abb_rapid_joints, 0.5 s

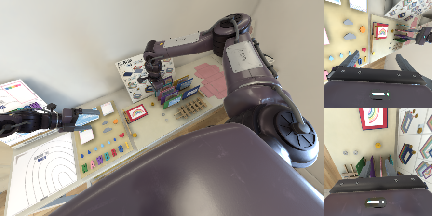R joints 100 38 -120 85 -66 8 47, 540 -240 143, 2 0 -100, 100 -1 2, 41. L joints 97 58 -118 98 -36 35 -41, 499 147 198, -1 -71 -70, -1 -70 71, 110. Torso joints 802. Base. Head -31 58. Camera 116 -34 699, 45 -27 -85, -51 -86 0
T_ROB_R: MoveAbsJ [99.7,38.5,-119.8,85.3,-66.0,8.5,47.3], vmax, fine, tool0;
T_ROB_R: g_MoveTo 40.7;
T_ROB_L: MoveAbsJ [97.3,57.7,-117.6,97.6,-35.8,34.6,-40.8], vmax, fine, tool0;
T_ROB_L: g_MoveTo 110.0;
Set_torso [802.2];
Set_base [0.0,0.0,0.0];
Set_head [-30.8,58.0];

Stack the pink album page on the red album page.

T_ROB_R: MoveAbsJ [102.4,50.5,-124.5,83.8,-62.4,8.1,34.1], vmax, fine, tool0;
T_ROB_R: g_MoveTo 35.5;
T_ROB_L: MoveAbsJ [97.2,57.6,-117.6,97.5,-35.8,34.6,-40.9], vmax, fine, tool0;
Set_base [0.2,-0.1,0.0];
